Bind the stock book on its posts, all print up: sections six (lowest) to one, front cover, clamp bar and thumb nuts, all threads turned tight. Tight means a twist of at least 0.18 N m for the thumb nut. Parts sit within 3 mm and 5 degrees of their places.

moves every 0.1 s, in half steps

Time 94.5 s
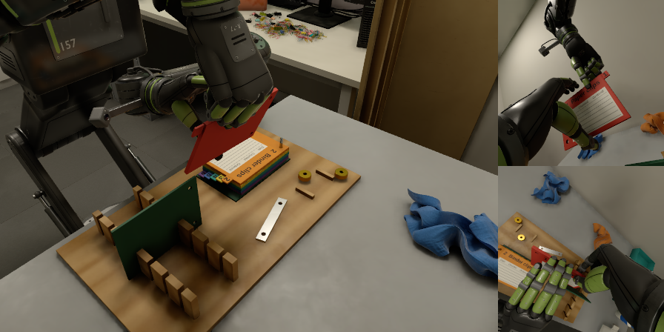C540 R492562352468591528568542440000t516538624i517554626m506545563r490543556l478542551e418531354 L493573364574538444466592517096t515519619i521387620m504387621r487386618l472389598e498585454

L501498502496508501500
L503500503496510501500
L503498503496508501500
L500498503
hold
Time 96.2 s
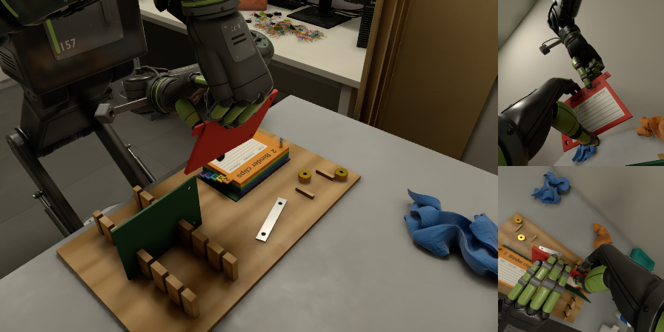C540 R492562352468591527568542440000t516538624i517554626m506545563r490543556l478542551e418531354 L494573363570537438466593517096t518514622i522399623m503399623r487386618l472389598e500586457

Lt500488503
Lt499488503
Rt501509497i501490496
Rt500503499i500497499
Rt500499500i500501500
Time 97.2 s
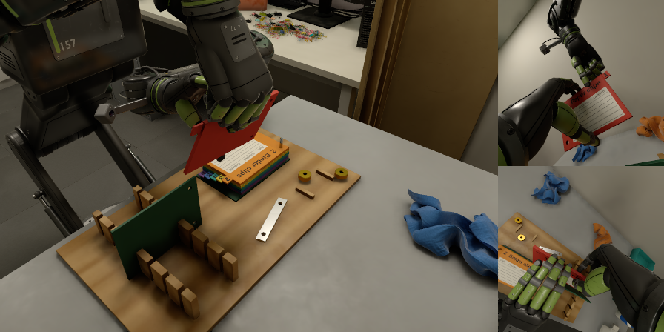C540 R492562352468591528568542440007t515531624i516562626m506544566r490541559l478541553e418531354 L494573363570537438466593517096t517515622i522399623m503399623r487386618l472389598e500586457

Rr500499504l500499503
R498496501m500500504l500500502
R500490500m500500502r500500502l500500502
R498474489499500498500m500500502r500500502
R493464477497500497500r500500502 L500498503
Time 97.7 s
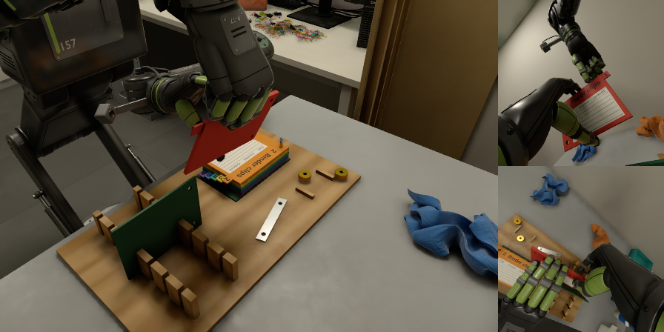C540 R492559350469591527568542440007t515531624i515563626m506543572r490540564l478540558e418530355 L494573363570537438466593517096t517515622i522399623m503399623r487386618l472389598e500586457

R470484475492500491500m500500502r500500502l501500501 L501496507503500503500
R446512478487500485500m500500502r500500502l501500501 L501496513507502508500
R428528478484500482500 L500496518512502511500
R416536480483500478500l500499501 L504496526517502517500
R409544481482500476500 L507496536523502523500e520488520
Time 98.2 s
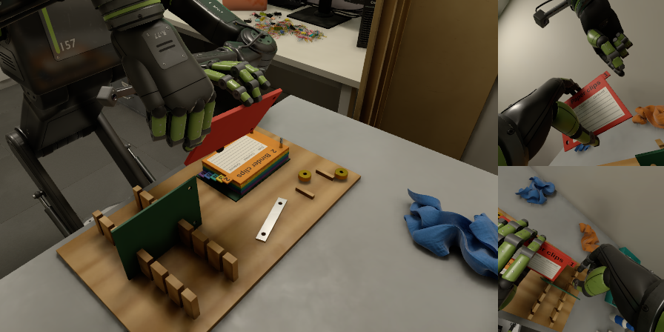C540 R476565343484598514573522436007t515531624i515563626m507543574r490540566l479539559e397534341 L495573368564550442457586527096t517515622i522399623m503399623r487386618l472389598e502585459

R408550482479500476500 L510494547526502527500e523484523
R412556484480500477500 L512494553532504531500e521484524
R431568491484498482500 L511500552535504534500e518486521
R456576496491498489500 L508508549535504534500e513488515
R480566499496500495500 L503524543535504534500e508496512
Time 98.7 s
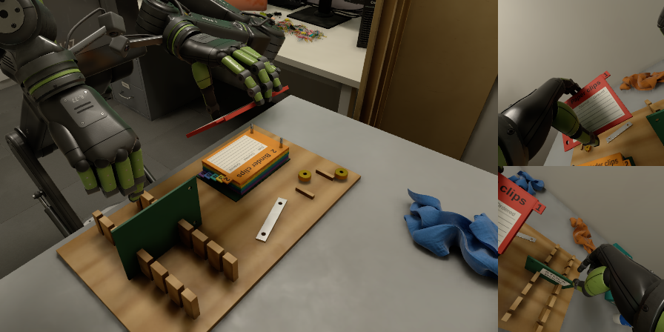C540 R459583339500600500575500434007t515531624i515563626m507543574r490540566l478539560e368546334 L496576381543581460436558551096t517515622i522399623m503399623r487386618l472389598e507582465

R496546501 L498538537536506535500
R500522503 L495544534536504535500
L495546531535504534500
L492546531535504534500
L494550529532504531500e504498510
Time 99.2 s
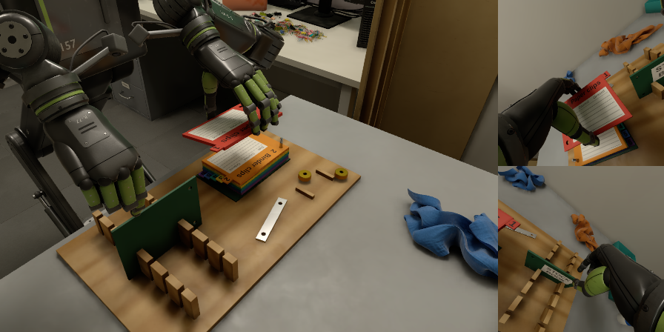C540 R458587339500600500575500434007t515531624i515563626m507543574r490540566l478539560e366549334 L494589391512599489427517566096t517515622i522399623m503399623r487386618l472389598e507584467

L496558522524502524500e510496521
L499564517517502517500e504510523
L498556510
R500498503 L498540504503500503500
L498518501
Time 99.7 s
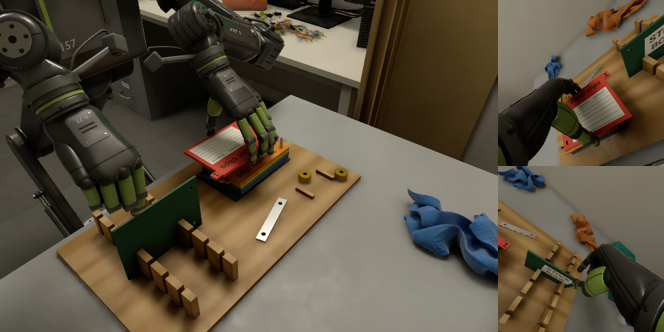C540 R459587339500600500575500434007t515531624i515563626m507543574r490540566l478539560e366549334 L493603394502600500427501568096t517515622i522399623m503399623r487386618l472389598e507587472

hold
hold
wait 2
R501506504 L514498517
R502514506 L529498533502500499500
R504518507498500501500 L533500538503500497500
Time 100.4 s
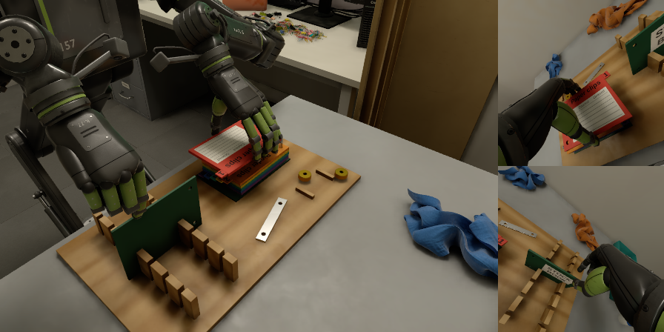C540 R459589339500600500575500434007t515531624i515563626m507543574r490540566l478539560e367550334 L496604397502600500427501568096t517515622i522399623m503399623r487386618l472389598e508588476

R502518506 L526500533
R501516504 L516502521
R500512503 L505504509
R498510501 L500506503
R498510501 L498510501
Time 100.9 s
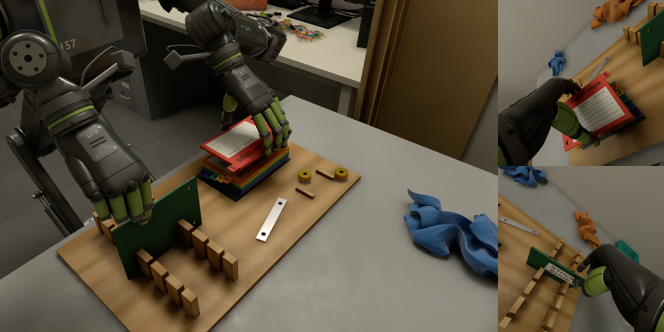C540 R459593340500600500575500434007t515531624i515563626m507543574r490540566l478539560e367551334 L500605401503600501427501568096t517515622i522399623m503399623r487386618l472389598e509588481

R498508501 L498512501
R500508503 L500512503
R500508503 L500510503
R500506503 L498508501
L498506501
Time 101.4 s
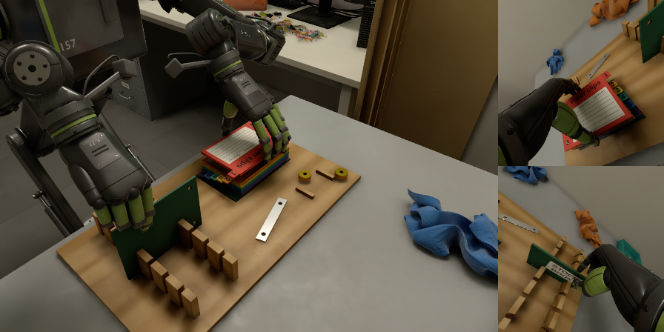C540 R459596340500600500575500434007t515531624i515563626m507543574r490540566l478539560e367553334 L500608401503600501427501568096t517515622i522399623m503399623r487386618l472389598e509590482

hold
L500502503
L500502503
L501502502
L500502500
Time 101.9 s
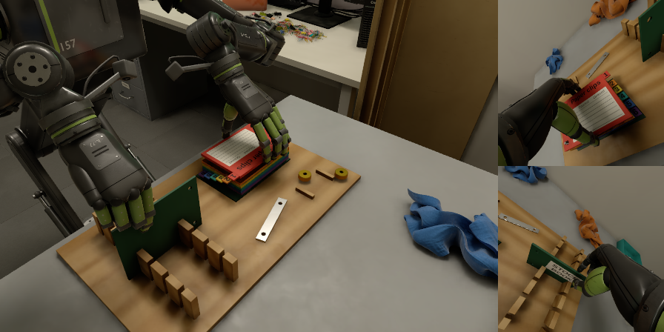C540 R459596340500600500575500434007t515531624i515563626m507543574r490540566l478539560e367553334 L500610401503600501427501568096t517515622i522399623m503399623r487386618l472389598e509590483

L498502501
L498502501
hold
hold
hold
Rt500505500i501494500
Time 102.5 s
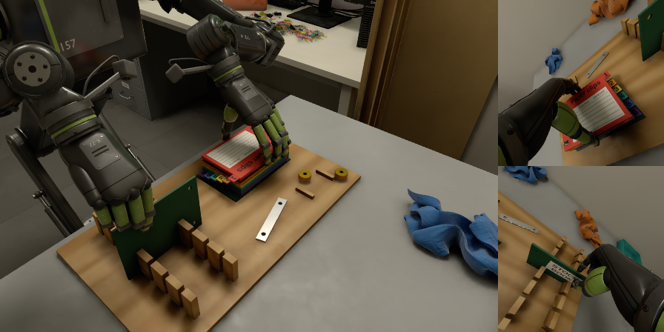C540 R459596340500600500575500434007t515531624i515563626m507543574r490540566l478539560e367553334 L500611401503600501427501568096t517515622i522399623m503399623r487386618l472389598e508590483

hold
Ri501494500 L500498503
Rt500504500i500494500
Rt500504500i500494500
Rt500504500i501494499
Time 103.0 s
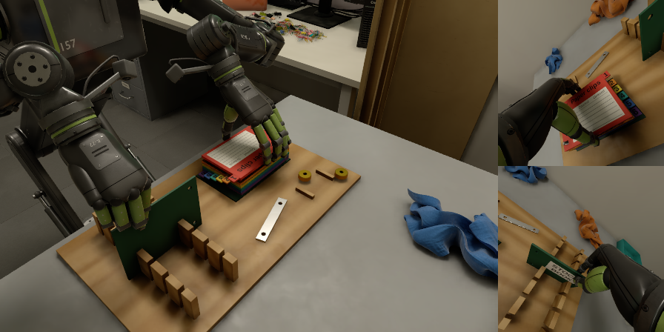C540 R459596340500600500575500434000t515537625i516554626m507543574r490540566l478539560e367553334 L500611401503600501427501568096t517515622i522399623m503399623r487386618l472389598e508590483

Rt500501500i501497499 L498498501
Rt500505498i501493498m500500499r500500499
Rt501511496i501490497m500500497r500500497l501500498 L498500501
Rt502515494i502488495
Rm500500497r500500497l501501497
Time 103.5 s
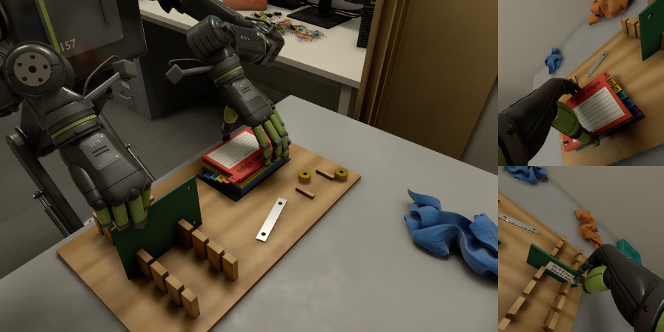C540 R459596340500600500575500434000t515538624i517552626m507543572r490540563l479539558e367553334 L500611401503600501427501568096t517515622i522399623m503399623r487386618l472389598e508591483

Rt501514495i502486495m500500497r500500497l501501497 L500498503
Rt501513496m500500497 L500500503
Rm500500497r500500497l500500498
Rm500500497r500500497l500500498
hold
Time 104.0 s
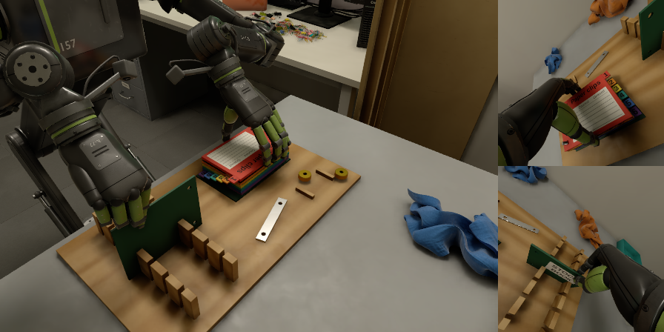C540 R459596340500600500575500434000t515538624i517551626m507543567r490540559l479540554e367553334 L500611401503600501427501568096t517515622i522399623m503399623r487386618l472389598e508591483

Ri502487495m500500497r500501497l500501498
hold
hold
R498476504m500501498r500501499l500501499 Lt500494502i500503501m500503501
R498454504 Lt500501500i500500501m500501500
